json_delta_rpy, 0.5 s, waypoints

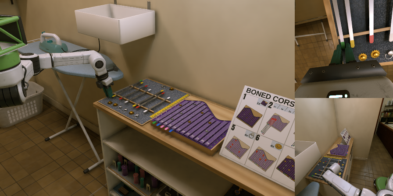R 915 -55 26, 22 -9 -97, -36 -93 0, 15. Base. Camera -269 -798 752, 81 34 -48, 38 -93 -3

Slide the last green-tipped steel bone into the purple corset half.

{"arm": {"position": {"x": -0.3, "y": 0.7, "z": 0.1}, "grip": 0.00}}
